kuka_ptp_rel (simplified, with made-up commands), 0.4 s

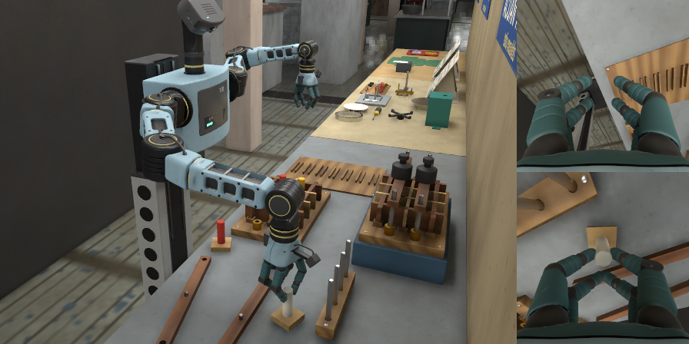R joints 82 60 -87 61 -92 84 -67, 533 -486 68, 0 0 -100, -38 -93 0, 15, tips 18 -15 130, 19 16 131, -19 5 126, -19 -5 126. L joints 79 117 -65 120 -78 101 -16, 272 497 217, 0 1 -100, 94 -35 0, 28, tips 18 22 131, 19 -22 131, -19 -22 131, -19 21 131. Torso joints 684. Base. Camera 797 -1253 693, -36 85 -39, 92 39 0

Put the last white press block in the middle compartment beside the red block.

R: PTP_REL {A1 3.25, A2 1.32, A3 0.61, A4 2.69, A5 -0.25, A6 3.85, A7 1.35}
R: GRIP(0.4)
R: SET_thumb({thumb_x 0.0, thumb_y 1.3, thumb_z 0.2})
R: SET_index({index_x 0.0, index_y -1.2, index_z -0.5})
L: PTP_REL {A1 0.01, A2 0.05, A3 -0.04, A4 0.03, A5 0.00, A6 -0.04, A7 -0.03}
